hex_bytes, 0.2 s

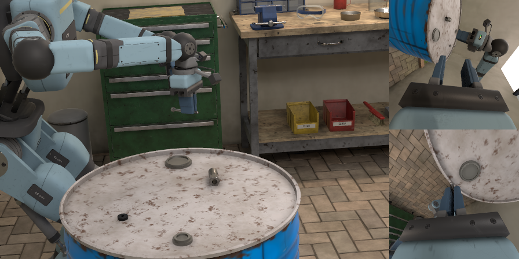R -46 535 1617, 3 100 -2, -45 0 -89, 6. L -80 486 1841, 18 33 -93, 4 -94 -33, 35. Camera 1559, -2 35 94, 100 6 0

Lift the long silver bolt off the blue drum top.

75C6FB7127DD807B58FFE7CD84C8F068D8317D8A8C
